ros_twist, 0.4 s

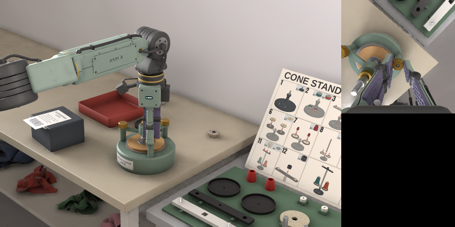R 490 -373 914, 0 0 -100, -78 -63 0, 23. Base. Camera -433 -1293 1571, 67 62 -42, 69 -73 2

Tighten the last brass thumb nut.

twist: {linear: {x: 0.000, y: 0.000, z: 0.000}, angular: {x: 0.00, y: 0.01, z: -2.08}}
gripper: {position: 0.015}
cmd_vel: {linear: {x: 0.000, y: 0.000}, angular: {z: 0.000}}
